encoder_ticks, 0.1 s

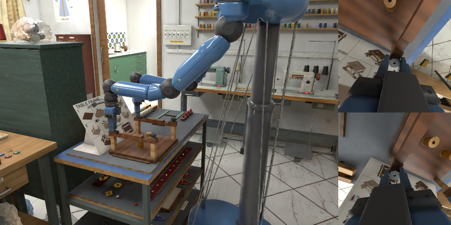R joints -11 25 77 0 -103 168, 578 -121 939, 0 0 -100, -39 92 0, 28. L joints -9 37 57 0 -94 -168, 642 131 940, 0 0 -100, -5 100 0, 32. Torso joints 777. Base. Camera 154 1357 1436, 14 -94 -30, -99 -15 0
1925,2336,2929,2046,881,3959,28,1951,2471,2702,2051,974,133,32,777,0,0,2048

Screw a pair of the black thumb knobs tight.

1925,2336,2928,2046,882,3955,43,1951,2471,2702,2050,974,136,38,776,0,0,2048
